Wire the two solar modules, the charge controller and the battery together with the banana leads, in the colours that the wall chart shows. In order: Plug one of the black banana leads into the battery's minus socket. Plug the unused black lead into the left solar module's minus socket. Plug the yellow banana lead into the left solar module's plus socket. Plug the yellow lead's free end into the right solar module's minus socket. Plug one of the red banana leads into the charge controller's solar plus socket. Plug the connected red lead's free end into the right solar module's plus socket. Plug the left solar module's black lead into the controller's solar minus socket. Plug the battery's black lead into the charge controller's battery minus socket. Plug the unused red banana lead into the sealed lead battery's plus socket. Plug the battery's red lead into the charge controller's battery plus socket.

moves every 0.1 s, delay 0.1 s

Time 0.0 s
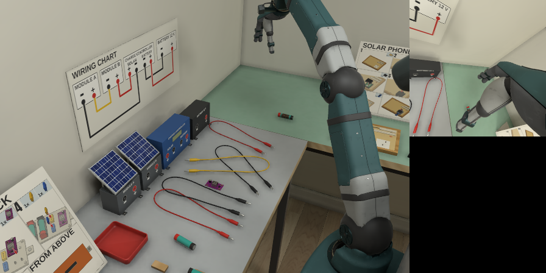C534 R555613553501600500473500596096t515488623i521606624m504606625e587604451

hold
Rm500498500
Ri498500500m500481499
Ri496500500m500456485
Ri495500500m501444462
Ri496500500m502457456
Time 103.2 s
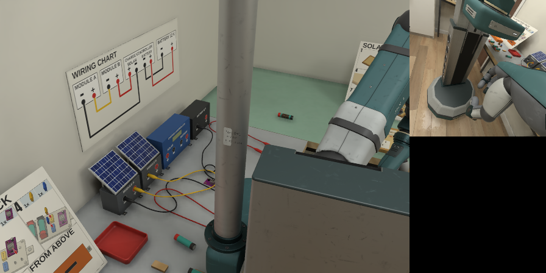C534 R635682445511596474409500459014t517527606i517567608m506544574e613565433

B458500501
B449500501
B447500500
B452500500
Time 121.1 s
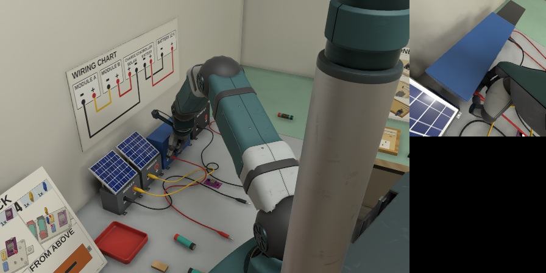C534 R476698511460588476535539585005t515531607i518557609m506545562e514589430

R524466491497488493500t502499500i499507499m500500506
R525469482494476489500i500500499m500500506
R524476475492466487500i500498500m500500506
R519485470490460487500
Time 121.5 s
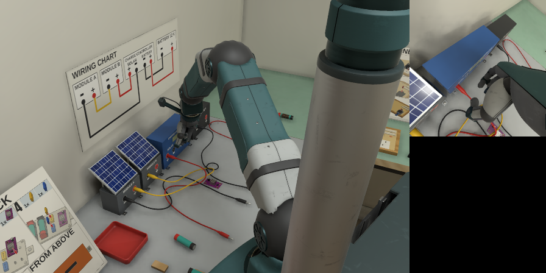C534 R486686507473590467522540589016t517526607i517569608m506544570e519579426

R514491468490458489500
R510496466490457491500
R509498465489457492500
R508499464488457494500
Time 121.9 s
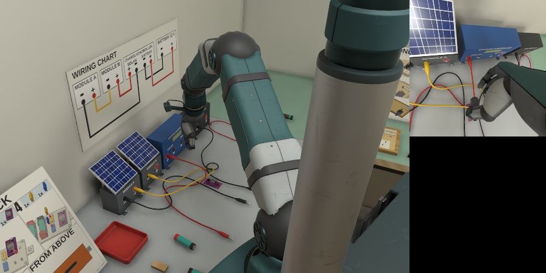C534 R494681493514586451477551583014t517526607i517567608m506544574e520574423

R508499464488457496500
R508499464488457497500
R508500464487457499500
R507501463487457500500
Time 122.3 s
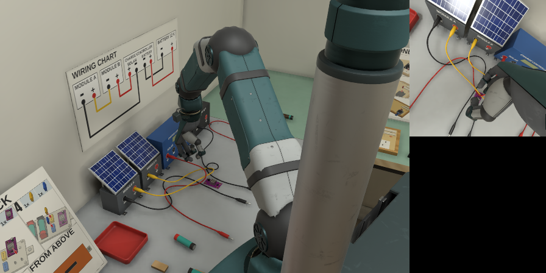C534 R500680478549577458438564546014t517526607i517567608m506544574e518571421

R508501463486457502500
R509500463486458503500
R510500463485458504500
R511501463484459506500
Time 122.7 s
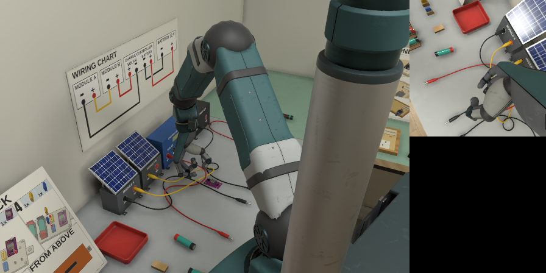C534 R504680463567572482426566489014t517526607i517567608m506544574e516567416

R511502463483459507500
R512503463483460509500
R512504464482461510500
R512506465481462511500
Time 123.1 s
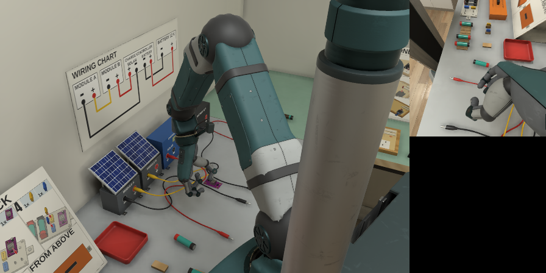C534 R508680449563578505444550434014t517526607i517567608m506544574e515563412

R512510467480463513500
R511518470480465514500
R510526475480469514500
R506533486485478511500
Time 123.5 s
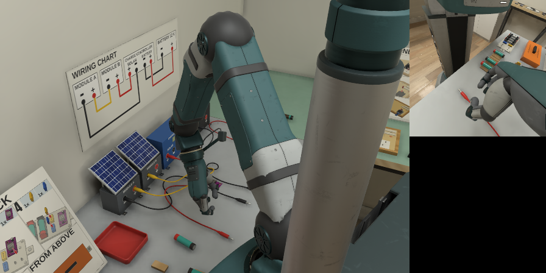C534 R513686435542590510483519403014t517526607i517567608m506544574e514562411

R503535496490486508500
R501529500494492505500
R500520501497496503500
R500510500
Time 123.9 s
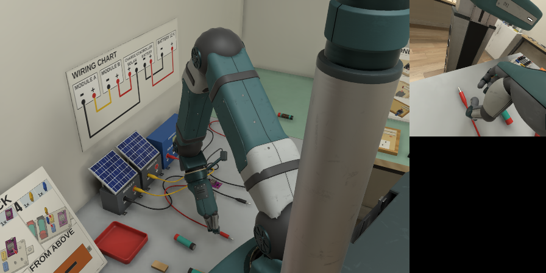C534 R514699431528596503506501400014t517526607i517567608m506544574e511572419

R500503500500499501500
hold
hold
hold
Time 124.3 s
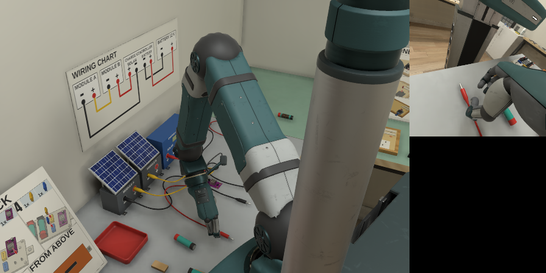C534 R514702431526596502508500400014t517526607i517567608m506544574e511574420

hold
R503502500500502500500
R507506501500503500500
R511510501500504500500
R512512502500504500500
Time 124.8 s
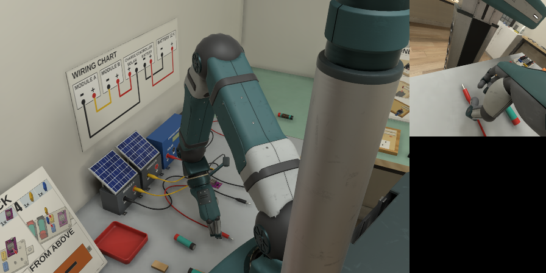C534 R516704431527596502506500400014t517526607i517567608m506544574e512575421

R508513501500503500500
R503513500
R501509500
R500505500
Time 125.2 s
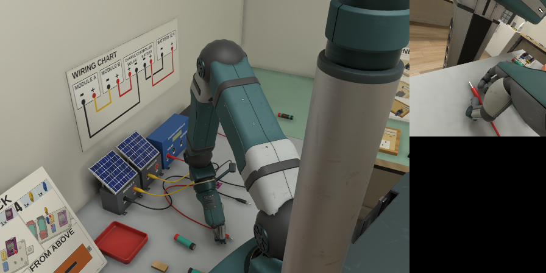C534 R519709432527596500502500400014t517526607i517567608m506544574e514579425

R500502500501500500500
hold
hold
hold
hold
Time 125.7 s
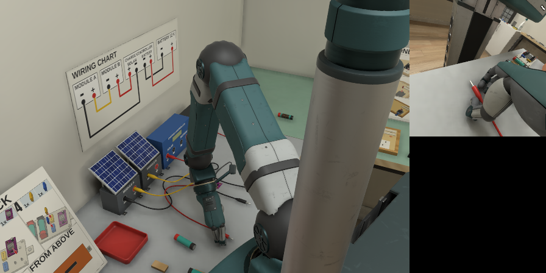C534 R519710432527596501502501400014t517526607i517567608m506544574e514580425

Rt501504500i501495500
hold
Ri501495500
Rt500502500i500495500
Rt500502499i500495500
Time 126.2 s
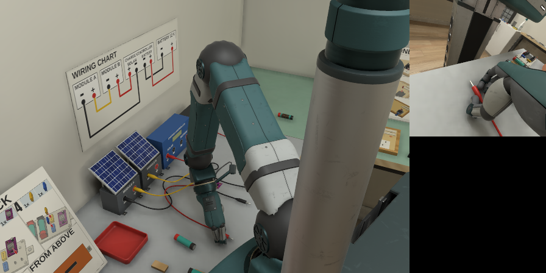C534 R519710432527596501502501400008t518530607i518562608m506544574e514580425

Rt500502500i500495500
Rt500503500i501495500
Rt500504500i501495500
Rt500500499i500499499
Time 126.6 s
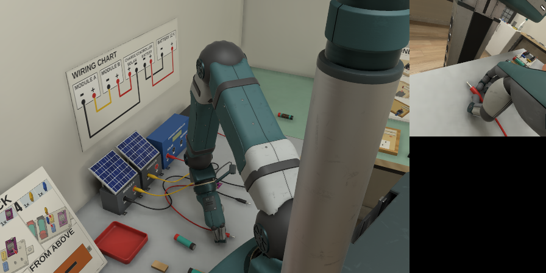C534 R519710432527596501502501400003t517532607i519557608m506544574e514580425

Rt501503497i501496497m500500499
Rt501506496i501494495m500500497
Rt501508496i501493496
Rt501508497i501493497m500500497
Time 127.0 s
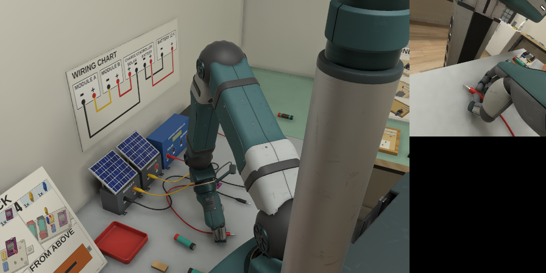C534 R519710432527596501502501400000t518534606i519555607m506544572e514580425

Rm500500497
Rm500500497
R500499500t501512494i502489494m500500497
R500497500t502516491i503486491m500500497
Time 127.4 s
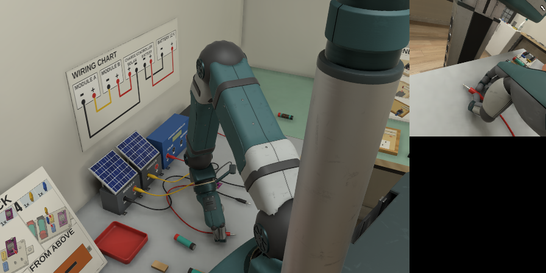C534 R519710432527596501502501400000t518534606i519555607m507544569e514580425

R500490500501501499500m500500497
R499480501502503497500t502518490i502484490m500500497
R498472502505509494500m500500497
R495468504510516489500
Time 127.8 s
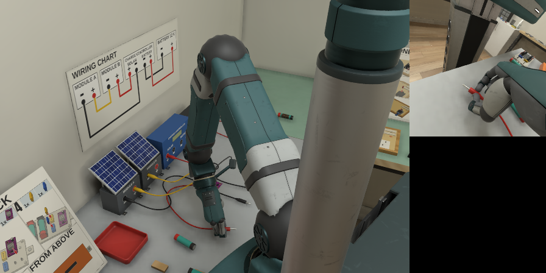C534 R519704432530596502498503400000t518535607i519554608m507544565e514576423

R493467506514523486500
R492467508516528484500t502518489m500501499
R491471510517531485500
R490477513517532486500
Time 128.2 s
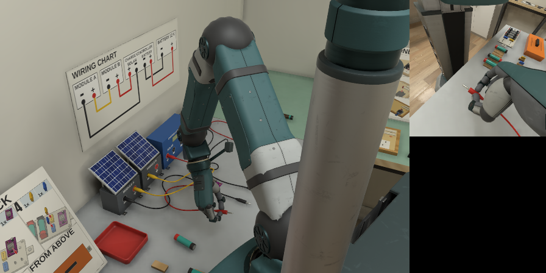C534 R516689435551586508467528410000t518535607i519554608m507545563e515565414

R489483517516533487500
R488487519515534489500
R488491521515535490500
R488493522514535491500
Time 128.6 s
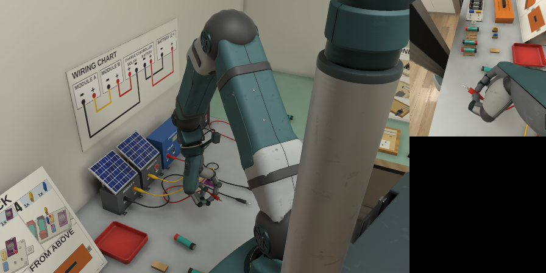C534 R512682442567574497437554444000t518535607i519554608m507545563e516561410

R488495523514535493500
R488496524514536494500
R488497524513537495500
R489498524512537496500
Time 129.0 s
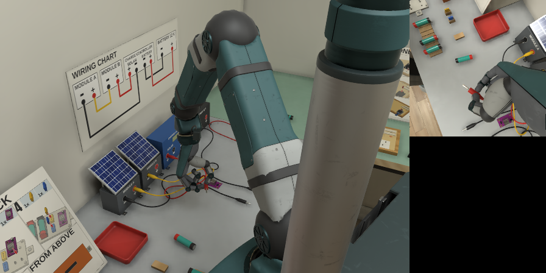C534 R506680451567570475427568494000t518535607i519554608m507545563e517561411

R489500525512537497500
R489500525511537498500
R488500524511537499500
R489500524511537500500
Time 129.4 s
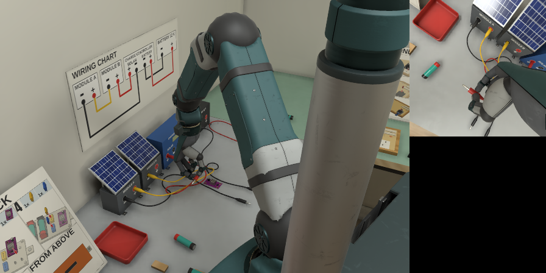C534 R500679460550573453441568543000t518535607i519554608m507545563e518563413

R489501523510537502500
R489503523510538503500
R488504523509538504500
R488506523509537505500
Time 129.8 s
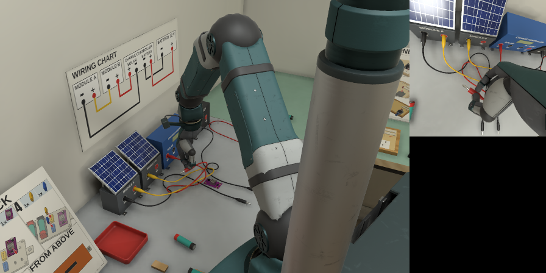C534 R494681470519581445474558577000t518535607i519554608m507545563e519564414

R488509522509537506500
R488513522508538508500
R487520521508536509500
R485528520507533510500
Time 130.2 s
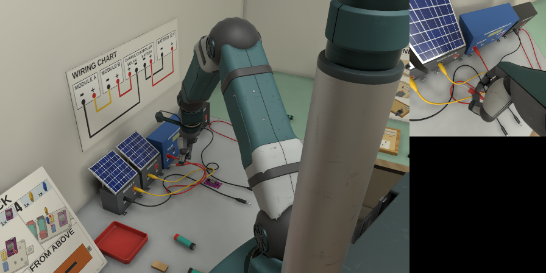C534 R487685480481587455515548586000t518535607i519554608m507545563e518566416

R485531517506528509500
R486528514504522508500
R488521511503514506500
R491513507
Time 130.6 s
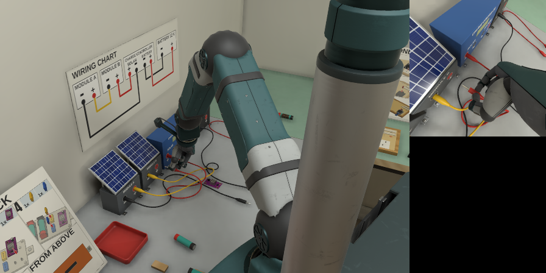C534 R480697488457586472541546579000t518535607i519554608m507545563e515573422

R494506503
hold
hold
hold
hold
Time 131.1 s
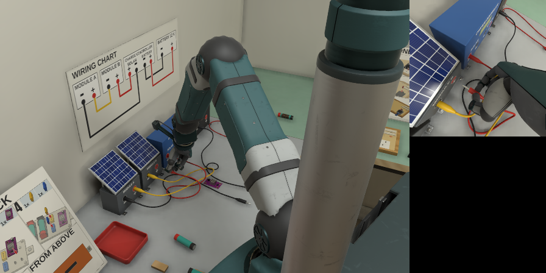C534 R478700489455586474542546578000t518535607i519554608m507545563e514577423

hold
R498501502500498500500
R496501503500497499500
R495501504500497499500
R495500504500497499500
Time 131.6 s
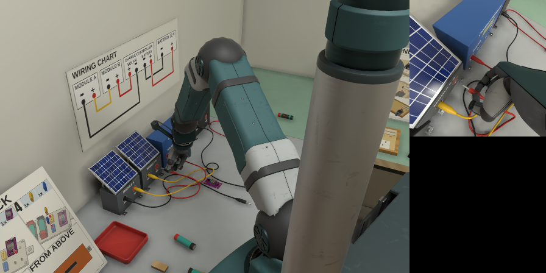C534 R477700490456586473540545579000t518535607i519554608m507545563e513577424

R495500504501497500500
R495501503501498500500
R495500503500499500500
R495500503
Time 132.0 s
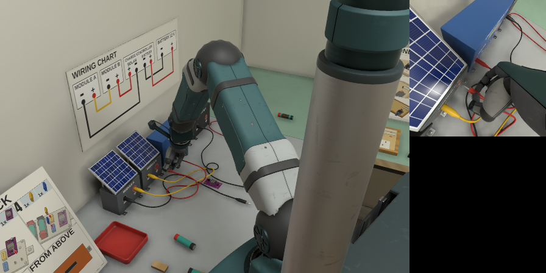C534 R475700492458586472538545581000t518535607i519554608m507545563e512579424

R495500502500499500500
R495500502
R495499503
R495500503500499500500
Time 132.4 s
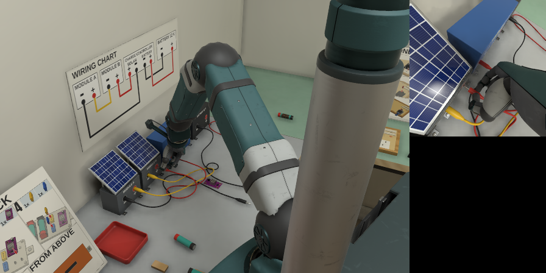C534 R473700493458586472537545581000t518535607i519554608m507545563e511580425

hold
hold
R498500500
R497500501
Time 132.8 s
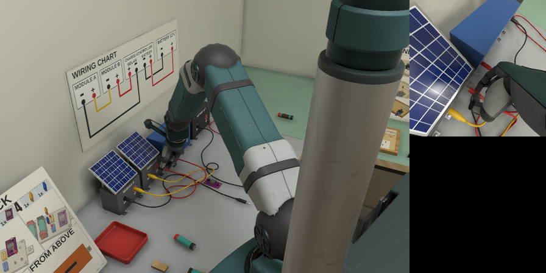C534 R472700493459586471536545582000t518535607i519554608m507545563e511581425

R495500502
R494500503
R494500503500499500500
R493500503
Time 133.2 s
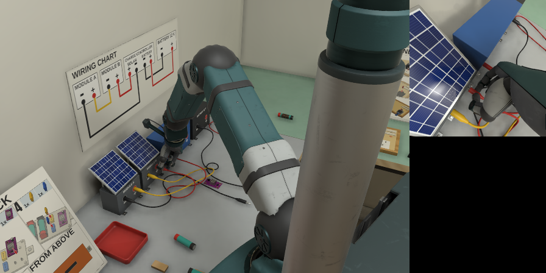C534 R470700494458586471536545582000t517536607i519554609m507545563e510582425

R492500504
R491499504500499500500
R491500504
R491500504501498500500
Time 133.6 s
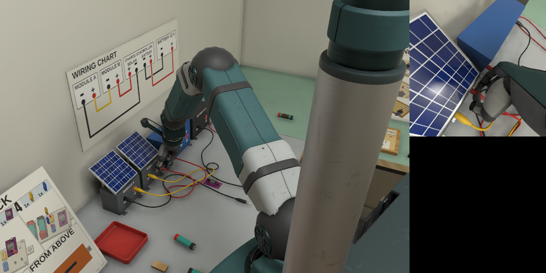C534 R469700495459586470536545582000t516536606i519555609m507545563e509583425

R490500505
R498501501500500500500
R500500500
hold
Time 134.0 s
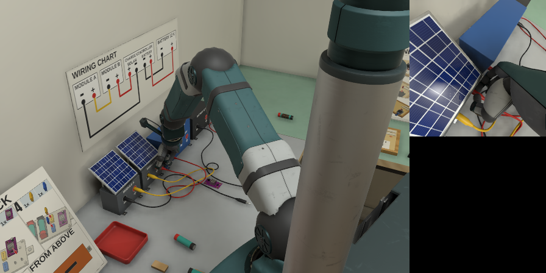C534 R468700495459586471536545582000t515536606i519554609m507545563e509583425

R499500500
hold
R500500500
Rt504516491i503485489
Rt502508496i501492495
R501500500t499500500i500500501
Rt500498500i500502500
Rt500495501i500505500
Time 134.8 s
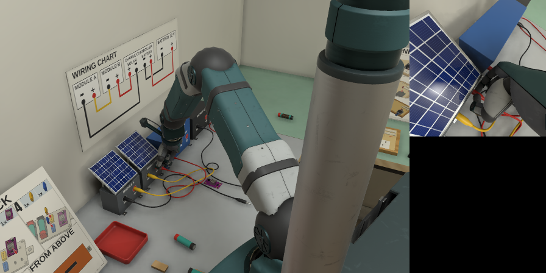C534 R468700495459586471535545582000t515535606i519554609m507545563e509583425

R503494500500500500500t500489500i499514499m500499503
R506484500t501489500m500499506
R512472497500497498500t502495500i499508499
R520465493498490495500t502501500m500500506
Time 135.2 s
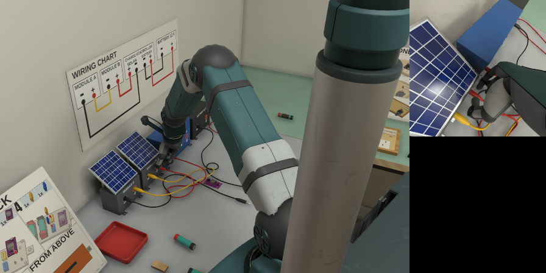C534 R470697495459586471536545582014t515526607i518566608m507544565e510580424

R527466490496479492500i499499500m500500506
R530473487493468489500i500499500
R528482486491460488500
R525490487490457489500
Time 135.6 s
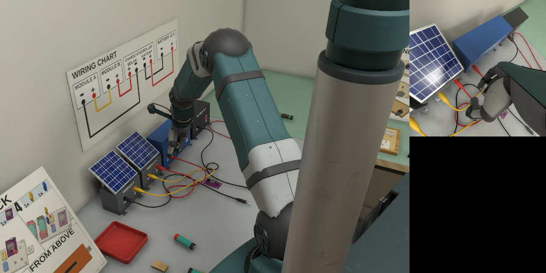C534 R481684490479588458516546587014t517526607i517567608m507544573e516571420

R522495488490456492500
R521497489489456494500m500500501
R521498488488457496500
R520499488488457497500
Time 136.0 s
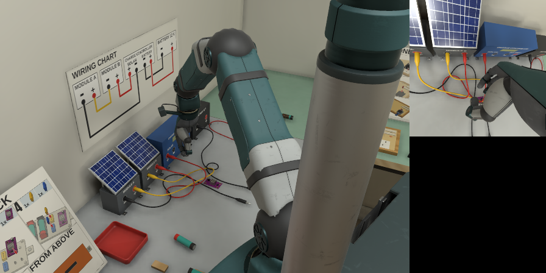C534 R493680485522581446469558575014t517527607i518567608m507544574e517573422

R520500487487456500500
R521500487486456501500
R521500487486458503500
R521500487486458505500
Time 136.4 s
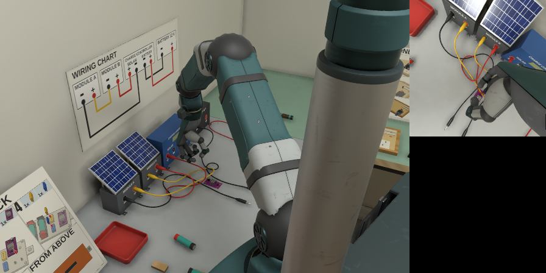C534 R503680480556572458434569530014t517527607i518567608m507544574e518576424

R522500486485458507500
R522500486484459509500
R522501486484460511500
R523503486483461514500
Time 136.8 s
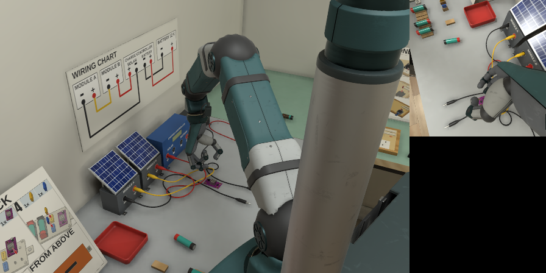C534 R513680475567572482426561471014t517527607i518567608m507544574e520576425

R524505487483462516500
R524507488482463518500
R522513489482465520500
R520522491483467522500
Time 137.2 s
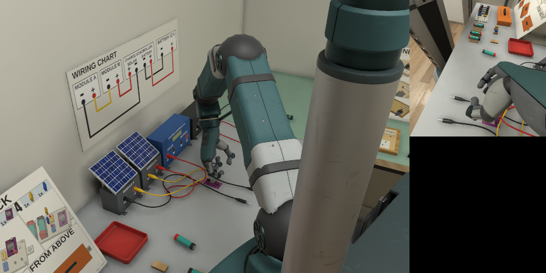C534 R523682470554584498447532422014t517527607i518567608m507544574e524577427

R514531494487474519500
R505536497491483513500
R500533499495490507500
R499524500497494504500
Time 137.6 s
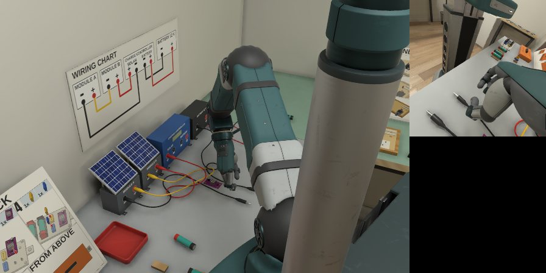C534 R529694467531595496476504403014t517527607i518567608m507544574e527586432

R499513500499497503500
R499505500
hold
R500500500500500500500
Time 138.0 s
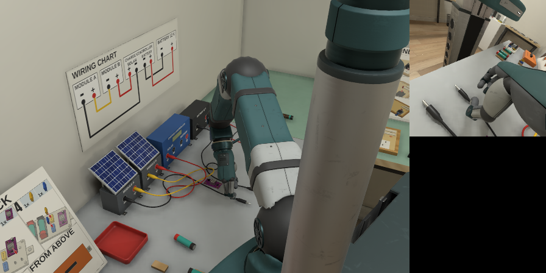C534 R529701467527596495482500402014t517527607i518567608m507544574e527591435

hold
R502502500
R505504499500501500500
R509508498500502500500
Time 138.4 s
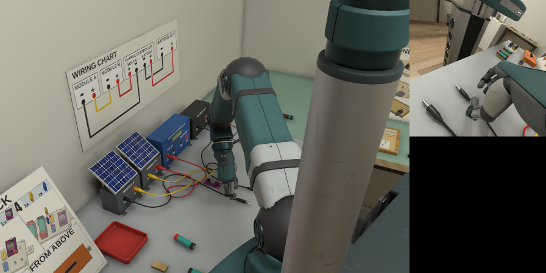C534 R529702467527596495482500402014t517527607i518567608m507544574e527592435

R512512497500503500500
R510515498500503500500
R506514499
R502511499
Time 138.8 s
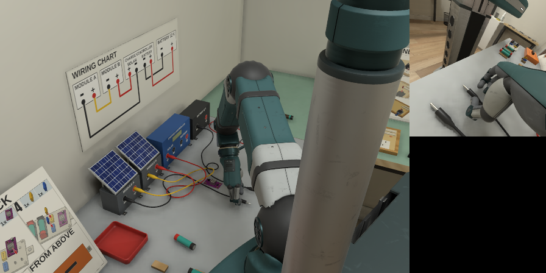C534 R533707466526596494478499402014t517527607i518567608m507544574e530594436

R500507499
R500504500
hold
R500500500
